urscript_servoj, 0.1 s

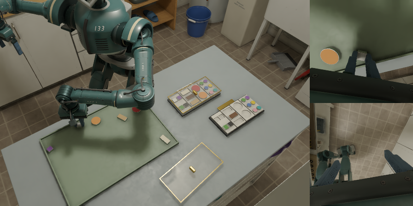R joints 52 83 -24 125 -77 115 -137, 310 -367 170, 0 0 -100, 0 -100 0, 110. L joints 83 35 -87 103 85 -91 99, 447 120 25, 0 0 -100, 52 -86 0, 21. Torso joints 337. Base. Camera 812 702 958, -54 -28 -79, -47 88 0
servoj([0.9045, 1.4431, -0.4259, 2.1846, -1.3461, 2.0081, -2.3965]) # right
rq_move(0) # right
servoj([1.4548, 0.6068, -1.5173, 1.7907, 1.4755, -1.5798, 1.7231]) # left
rq_move(206) # left
set_torso([0.337])
set_base([0.000, 0.000, 0.0000])

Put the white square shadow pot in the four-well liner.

servoj([1.4603, 0.6071, -1.5132, 1.7919, 1.4814, -1.5859, 1.7238]) # left
rq_move(225) # left
